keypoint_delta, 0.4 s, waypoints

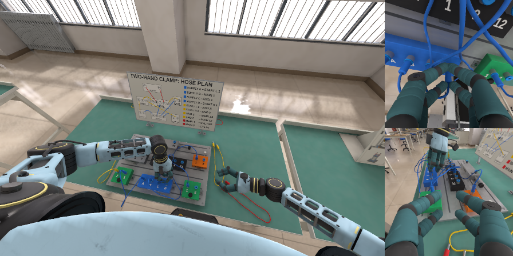R 129 629 170, -89 35 30, 32 0 95, 22, tips 19 -19 131, 19 19 131, -19 19 131, -19 -19 131. L -139 682 186, 2 94 -34, 100 0 7, 0, tips 18 4 132, 19 -7 133, -19 -9 132, -19 8 132. Base. Camera 767, 0 81 59, 100 0 0

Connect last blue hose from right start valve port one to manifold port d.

R500500500499500496501500505t500500500i500500500m500500500r500500500 L500514500504500500495500499t500491496i500512495m500511495r500488495 B500500500
